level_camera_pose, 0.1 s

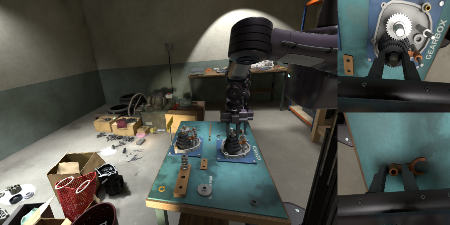R 381 486 887, 0 100 0, -97 0 25, 28. L 262 405 700, 0 100 0, 99 0 -16, 31. Base. Camera 508, -4 35 94, 99 10 0
R595622472500600500403500525028 L566601425500600500599500484031 B500500500

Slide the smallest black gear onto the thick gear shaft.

R595622472500600500403500525008 L566601425500600500599500484039
